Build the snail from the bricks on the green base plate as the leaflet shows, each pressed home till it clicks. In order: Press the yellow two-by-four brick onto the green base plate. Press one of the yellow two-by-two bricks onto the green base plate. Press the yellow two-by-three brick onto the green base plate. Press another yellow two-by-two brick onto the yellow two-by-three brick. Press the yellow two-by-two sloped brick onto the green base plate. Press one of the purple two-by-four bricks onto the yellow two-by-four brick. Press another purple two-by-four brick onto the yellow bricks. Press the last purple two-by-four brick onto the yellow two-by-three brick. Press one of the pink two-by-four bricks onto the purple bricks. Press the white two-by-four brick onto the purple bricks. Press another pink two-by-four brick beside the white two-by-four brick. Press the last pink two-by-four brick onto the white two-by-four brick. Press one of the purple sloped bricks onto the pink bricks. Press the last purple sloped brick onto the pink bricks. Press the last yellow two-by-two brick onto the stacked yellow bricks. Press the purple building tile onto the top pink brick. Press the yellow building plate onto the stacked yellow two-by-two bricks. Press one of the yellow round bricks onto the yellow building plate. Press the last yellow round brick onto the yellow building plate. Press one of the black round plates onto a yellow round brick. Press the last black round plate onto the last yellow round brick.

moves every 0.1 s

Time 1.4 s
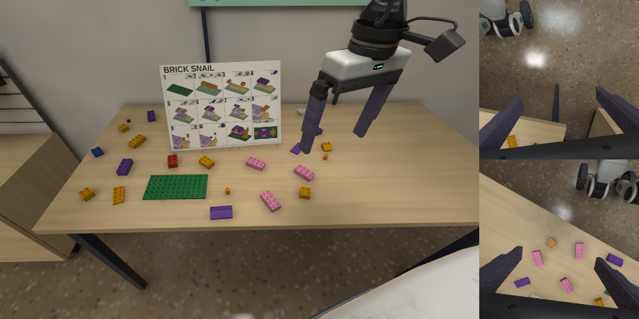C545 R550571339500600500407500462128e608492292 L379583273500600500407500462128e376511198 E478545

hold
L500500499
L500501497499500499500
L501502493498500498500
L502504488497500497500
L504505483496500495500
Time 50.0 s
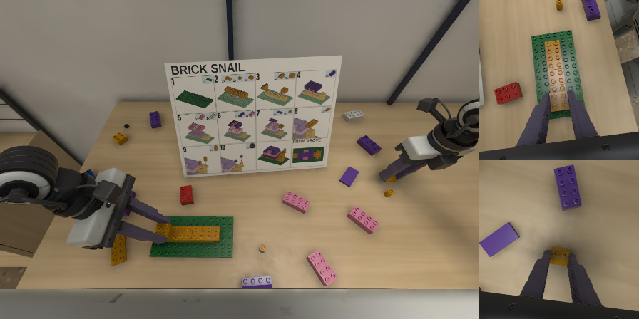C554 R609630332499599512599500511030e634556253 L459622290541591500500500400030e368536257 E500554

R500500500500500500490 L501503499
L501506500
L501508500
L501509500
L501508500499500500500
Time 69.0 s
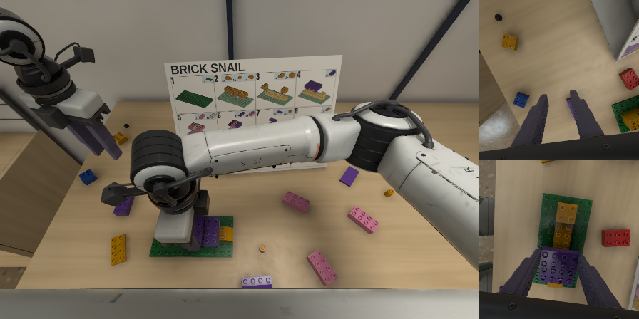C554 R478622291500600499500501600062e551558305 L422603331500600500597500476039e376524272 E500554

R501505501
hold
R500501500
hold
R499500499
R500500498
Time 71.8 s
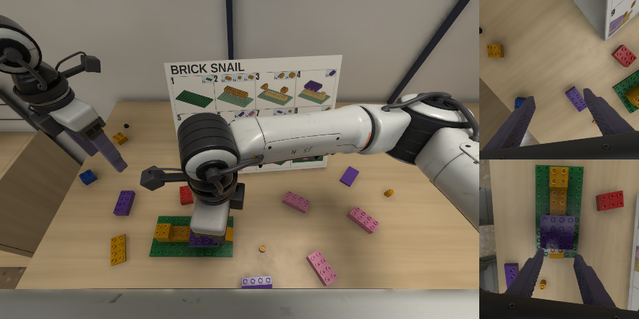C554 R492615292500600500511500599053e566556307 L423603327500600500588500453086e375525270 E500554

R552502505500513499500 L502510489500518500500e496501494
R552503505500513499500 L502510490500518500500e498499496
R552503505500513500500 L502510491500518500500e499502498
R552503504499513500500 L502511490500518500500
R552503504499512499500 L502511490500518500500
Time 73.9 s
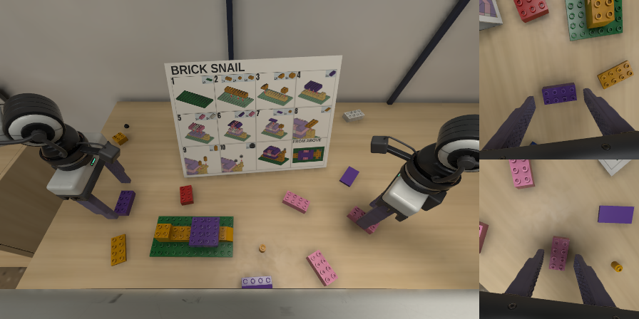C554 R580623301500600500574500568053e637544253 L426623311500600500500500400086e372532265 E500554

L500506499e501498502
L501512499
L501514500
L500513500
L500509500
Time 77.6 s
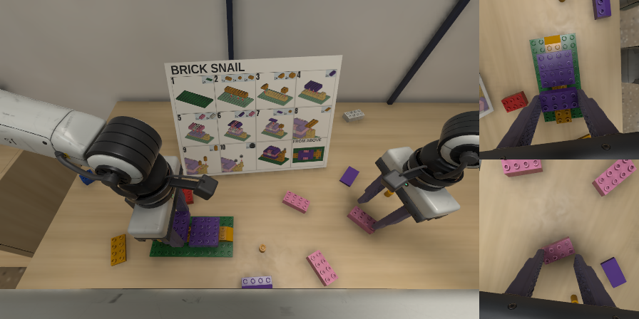C554 R581623302500600500478500597053e637544253 L470616291500600500500500400062e398526295 E500554

R501501500500482500500
R500501500500482500500
R501500501500482500500
R501500501500484500500
R500500501500487500500
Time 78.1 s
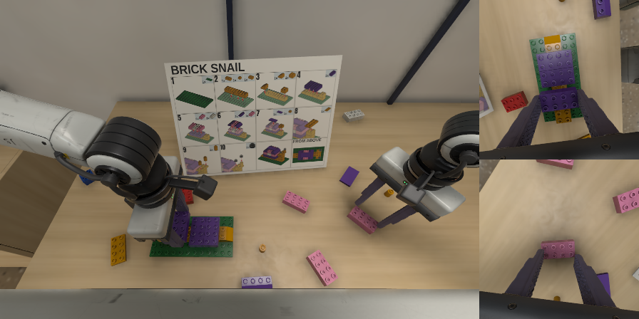C554 R581623302500600500447500585053e637544253 L470616291500600500500500400062e398526295 E500554

R500501500500491500500
R500501500500494500500
hold
hold
R499500499500498500532 L500506499
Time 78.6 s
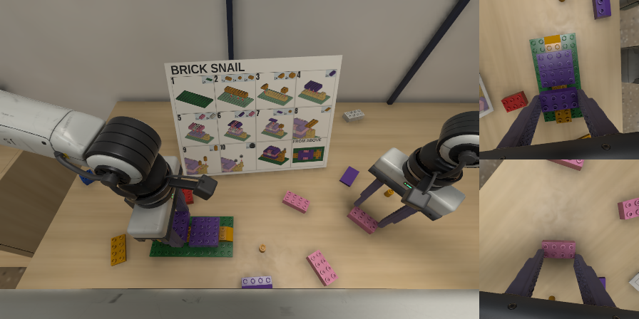C554 R581623302500600500441500581053e637544253 L470616291500600500500500400062e398526295 E500554

R498501497500495500500 L501512499
R497502496500494500500e500497501 L501514499
R497503496500494500500 L500513499
R498502498500495500500 L500510500
R499502498500496500500 L501506501
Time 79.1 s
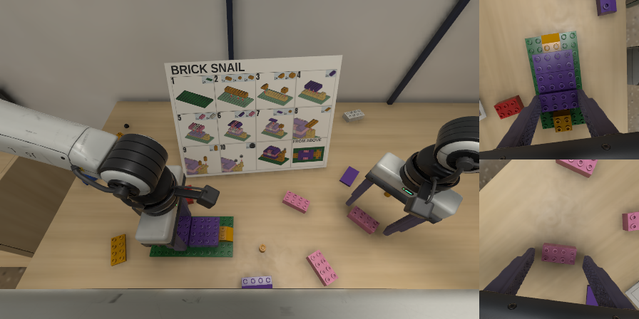C554 R580624301500600500433500574085e637543253 L470623291500600500500500400062e399530296 E500554

R499507498 L501502501
R500512499
R500512500
R500510500 L500501499
R500507500
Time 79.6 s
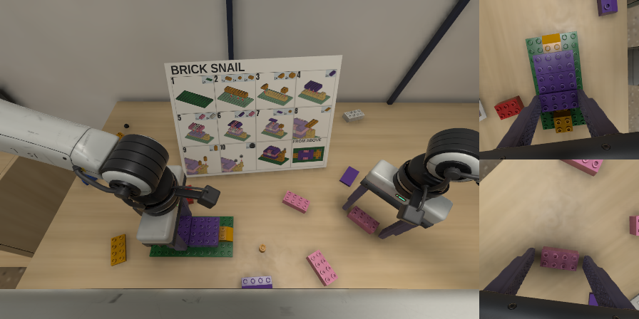C554 R579629300500600500432500573085e636545254 L470623291500600500500500400062e399530296 E500554

R500504501500500500460 L501501499
R500501500500500500460
R500500500500500500460 L501501501
R500500500500500500460 L500503501
R500500500500500500490 L500506500
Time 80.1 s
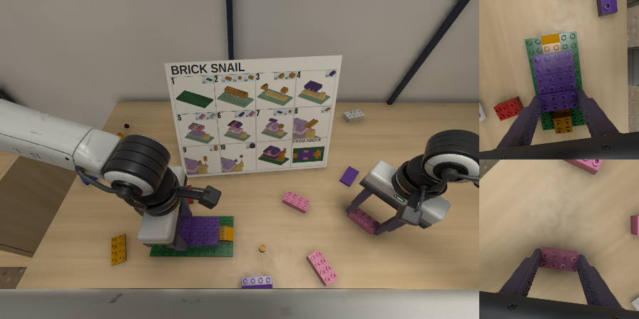C554 R579630300500600500432500573062e636545254 L470623291500600500500500400062e400531297 E500554

R500500500500500500490 L499508500
R500500500500500500490 L499509500
L500508500
hold
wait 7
R500500502
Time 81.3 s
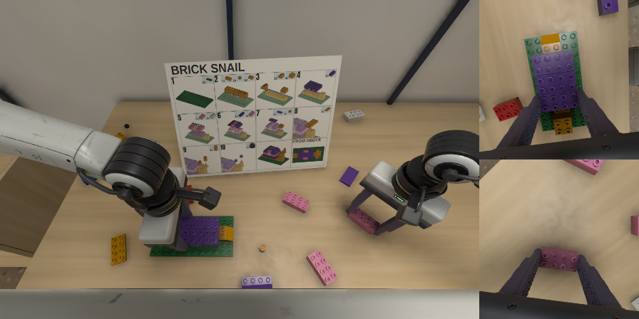C554 R579630300500600500432500573062e636545254 L470624291500600500500500400062e400531297 E500554

hold
hold
hold
L500504500
L500501500500500500510
L500500500500500500509
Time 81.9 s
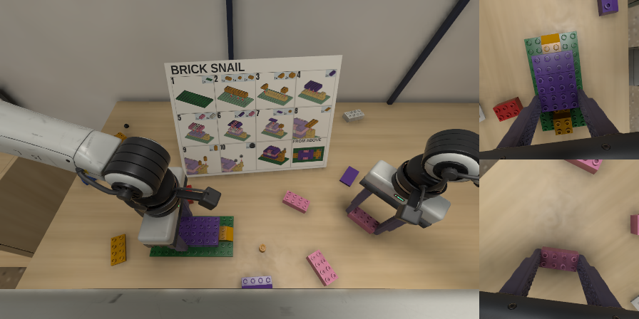C554 R580630300500600500432500573062e636545254 L470624291500600500500500400062e400531297 E500554

hold
hold
hold
hold
R499499499 L500499500
R496491499 L500489500
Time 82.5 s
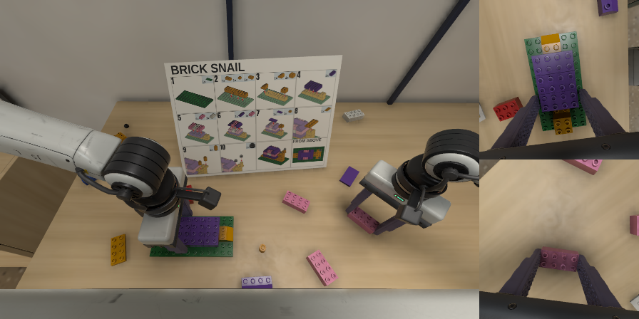C554 R579629300500600500432500573062e636545254 L470623290500600500500500400071e400531297 E500554

R491482499500501500500 L497479502e494483495
R476481498500505500500 L483474508
R460484496500509500500 L469475515
R452488496500511499500 L460479519
R450491495500512500500 L456483522
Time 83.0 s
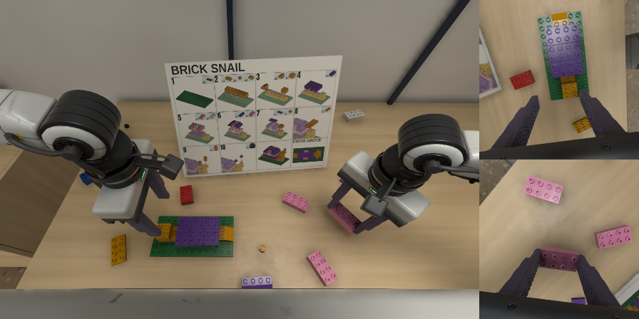C554 R564621299500600500441500581062e631548266 L459611296500600500500500400071e387524285 E500554

R449493495500513500500e470512546 L455486522
R448494495500513500500 L454487522
R448495495499512500500 L453488522
R449495495500512501500 L455489522
R449494495500513501500 L460491520
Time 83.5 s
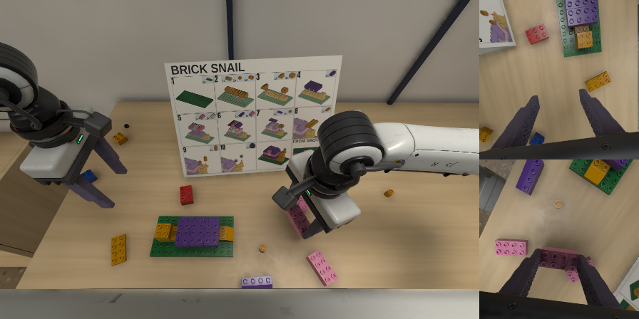C554 R533617296501600500464500593062e610555290 L431603309500600500500500400071e373526265 E500554

R449494495500513501500 L466494516e492500483
R449495495500512501500 L475499511
R449495495500512501500 L485503507
R449494495500513500500e447493520 L493503504
R449495495501512500500e448486517
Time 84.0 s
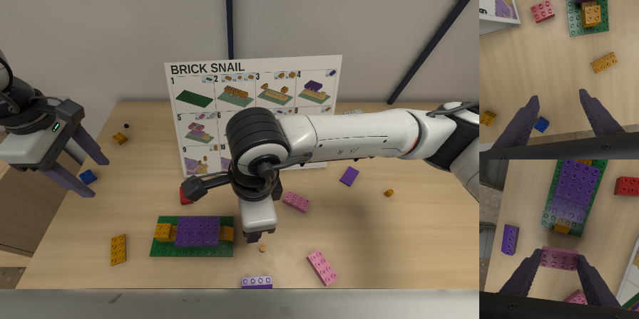C554 R504614293501600500487500599062e580557304 L422603314500600500500500400071e370527260 E500554

R453497495501511501500e453491510
R459499495500510501500
R469501497500506501500
R478504498500503501500
R487504499
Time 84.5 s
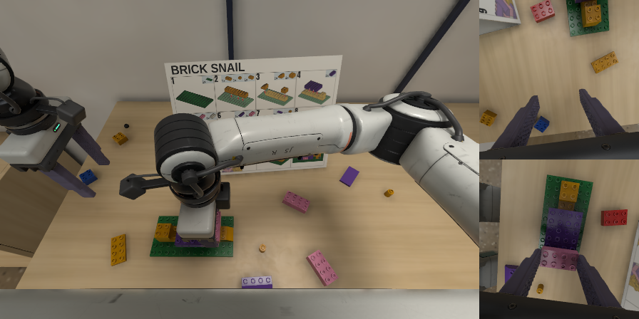C554 R487615291501600500500500600062e560555307 L422603314500600500500500400071e370526260 E500554

R495503500
hold
hold
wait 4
R500500499
hold
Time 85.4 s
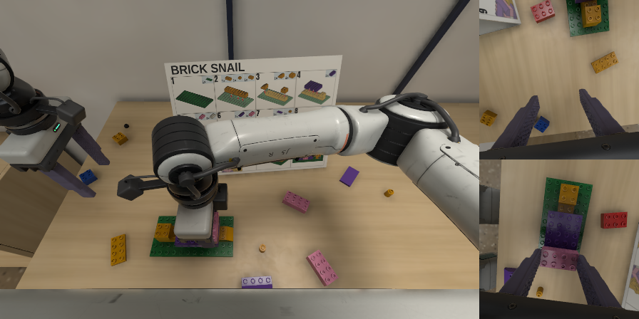C554 R486615291500600500500500600062e559556307 L422603314500600500500500400071e370526260 E500554

hold
hold
R501504501
R501507502
R501507501
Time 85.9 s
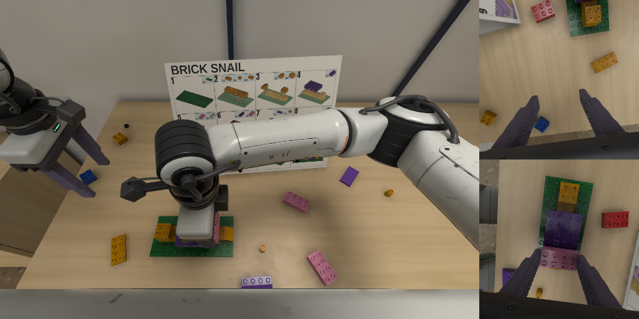C554 R486617291500600500500500600062e559557307 L422603314500600500500500400071e370526260 E500554

R500505500
R500503499
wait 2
R501503500
R500503500
R499504501 L500500500
R499504500
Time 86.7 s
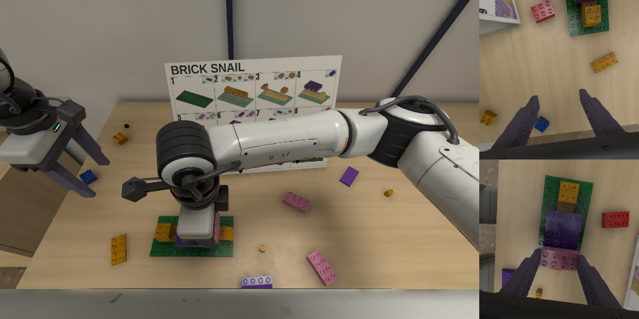C554 R486617291500600500500500600062e559557307 L422603314500600500500500400071e370526260 E500554

R499504499
R500508499
R500512499
R500517500
R500521500
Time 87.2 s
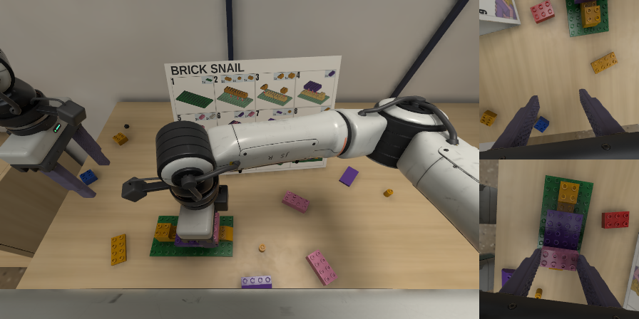C554 R486618292500600500500500600062e559557307 L422603314500600500500500400071e370527261 E500554

R500522500
hold
hold
hold
R500510500
R500502500500501500500
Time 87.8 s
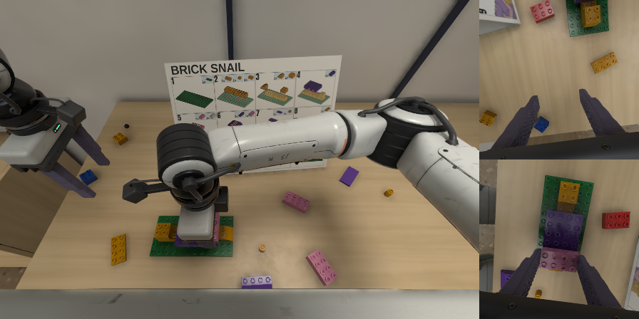C554 R486618291500600501500499600062e559557307 L422603314500600500500500400071e370526260 E500554

R500497500
R500493500
R500494499
hold
hold
hold
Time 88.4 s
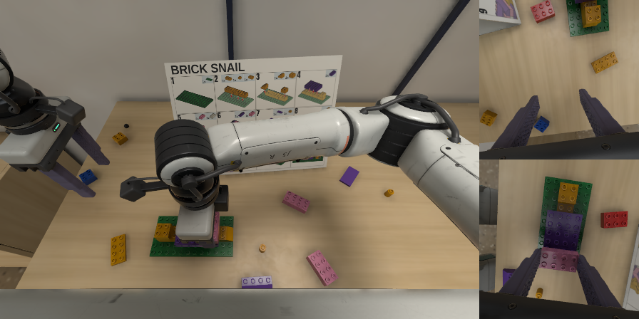C554 R486616291500600501501499600062e559556307 L422603314500600500500500400071e370526260 E500554

R500504500
R500507500
R500507500
R500505500
R500504501
hold
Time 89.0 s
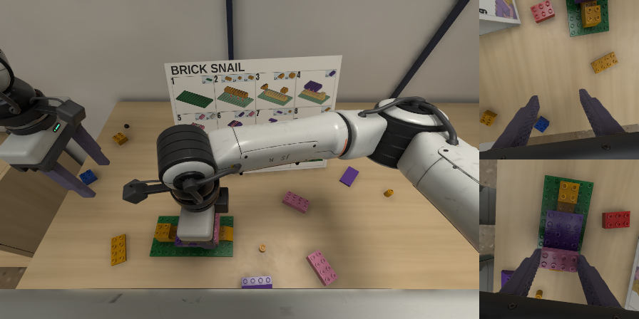C554 R486618291500600500500500600062e559557307 L422603314500600500500500400071e370526260 E500554

hold
R501504500
R500504500
R499504500
hold
R499505501
R500509501
R500513500
R500518500
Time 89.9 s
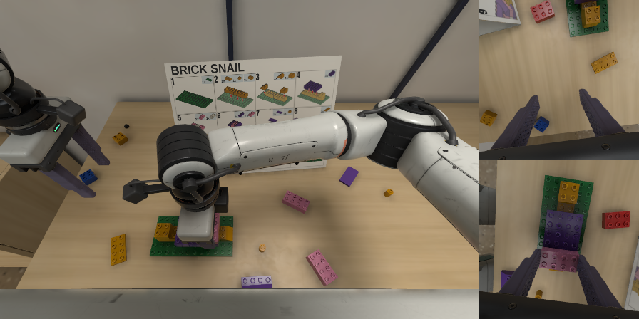C554 R486618292500600501500499600062e559557307 L422603314500600500500500400071e370527261 E500554

R500521500
R500522500
hold
hold
R500511500
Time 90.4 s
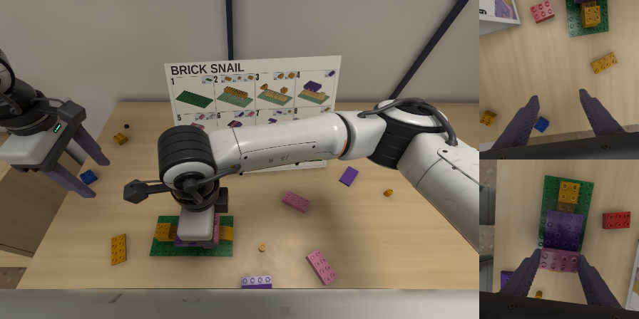C554 R486619292499600501500499600062e559558307 L422603314500600500500500400071e370527261 E500554

R500502500
R500497500
R500493500
R500494500
hold
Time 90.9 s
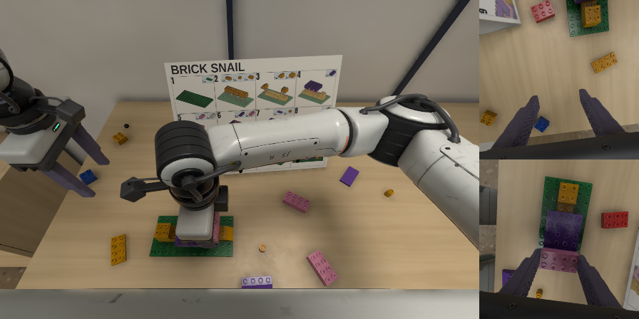C554 R486617291500600501501499600062e559556307 L422603314500600500500500400071e370526260 E500554

hold
R500504500
R500508500
R500507500
R500505500
hold
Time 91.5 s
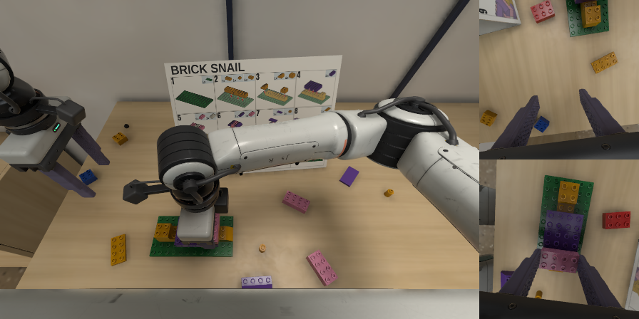C554 R486619291500600500500500600062e559557307 L422603314500600500500500400071e370526260 E500554

R500504499
R501504500
hold
R500504501
R499504501
hold
R500505499
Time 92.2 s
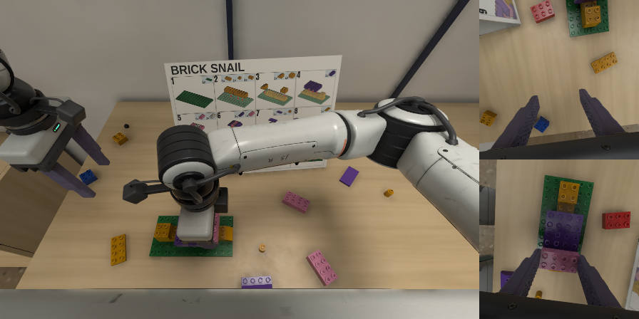C554 R486619291500600500500500600062e559557307 L422603314500600500500500400071e370526260 E500554

R500509500
R500513500
R501518500
R501522500
hold
R501523500
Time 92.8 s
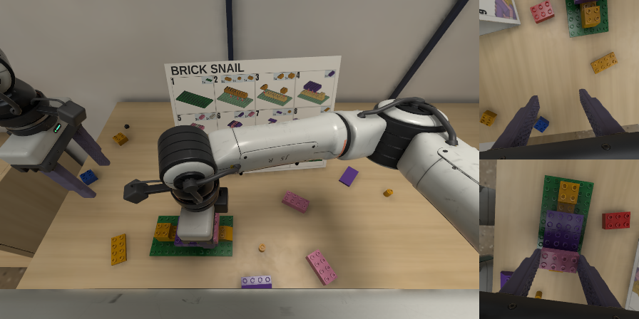C554 R486619292499600500500500600062e559557307 L422603314500600500500500400071e370527261 E500554

hold
hold
R501512500
R500502500
R500497500500499499500
R500493500
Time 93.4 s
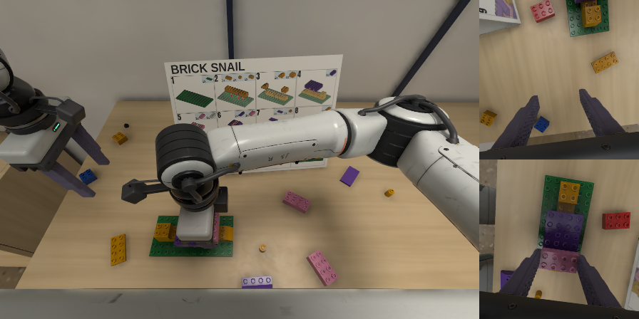C554 R486618291500600500499500600062e559557307 L422603314500600500500500400071e370526260 E500554

hold
R500498500
hold
hold
R500504500
R500508500
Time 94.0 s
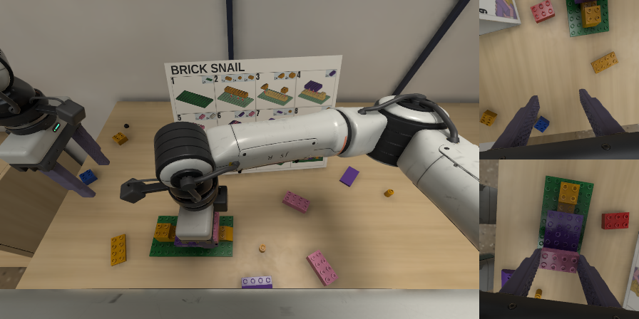C554 R486618291500600500499500600062e559556307 L422603314500600500500500400071e370526260 E500554

R500508500
R500505500
R500504501500501500500
hold
R501504501
R501504500500500500500
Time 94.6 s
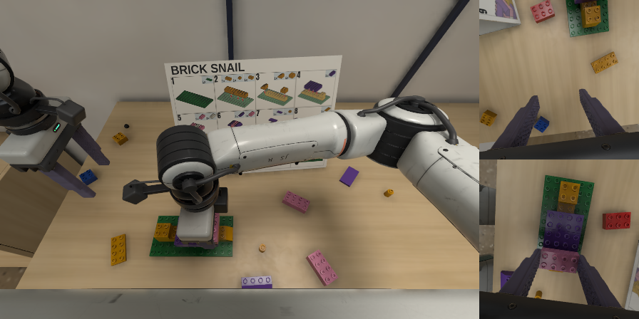C554 R486619291500600500500500600062e559557307 L422603314500600500500500400071e370526260 E500554

hold
R500504500
hold
R500505501
R500509501
R500513500
R500518500e501513496
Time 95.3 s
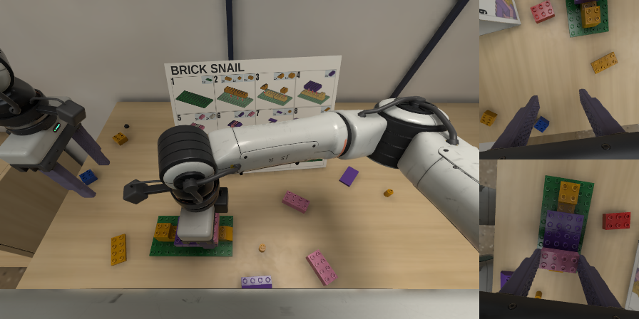C554 R486619292499600500500500600062e559557307 L422603314500600500500500400071e370527261 E500554

R500522500e501514496
hold
hold
hold
hold
R500512500
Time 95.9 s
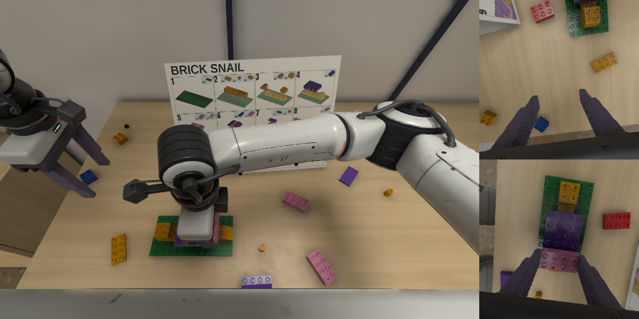C554 R485619292499600500500500600062e559558307 L422603314499600500500500400071e370527261 E500554

R500502500
R500497500
R500493500
hold
R500498500
